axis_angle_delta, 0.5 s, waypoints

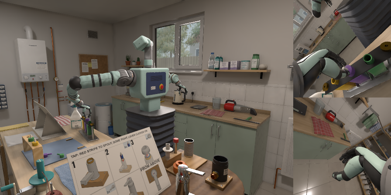R 30 -561 291, 0 0 -100, -72 -69 0, 40, tips 12 13 104, 18 66 105, 3 66 105. L 367 351 170, -1 0 -100, 2 100 0, 16, tips 13 -25 105, 18 -54 105, 4 -54 105. Base. Camera -973 1001 571, 69 -70 -17, -71 -70 -1

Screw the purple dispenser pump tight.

right position: -0.1 -0.1 -0.1; gripper: 4.0; thumb: 0.0 0.0 0.0; index: 0.0 0.0 0.0; middle: 0.0 0.0 0.0
left position: 0.0 -0.1 -1.5; rotation: -0.01 -0.05 1.00 11.2; thumb: -0.1 0.0 -0.1; index: 0.0 0.0 0.0; middle: -0.1 0.0 0.1
base: 0.0 0.0 0.0
